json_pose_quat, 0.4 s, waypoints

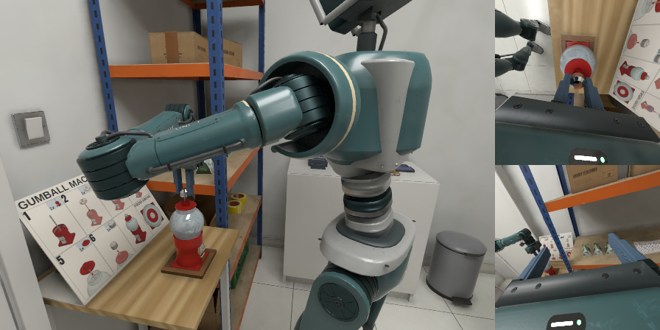R 345 -318 524, 75 66 -7, 66 -75 -1, 110. L 401 236 240, 0 0 -100, 94 33 0, 26. Base. Camera -193 625 526, 64 -71 -30, -74 -67 0
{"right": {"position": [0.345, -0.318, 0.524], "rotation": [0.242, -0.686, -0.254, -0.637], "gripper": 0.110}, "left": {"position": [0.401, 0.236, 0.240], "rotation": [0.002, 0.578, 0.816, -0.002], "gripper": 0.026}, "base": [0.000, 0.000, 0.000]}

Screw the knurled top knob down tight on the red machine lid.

{"left": {"position": [0.401, 0.237, 0.231], "gripper": 0.000}}
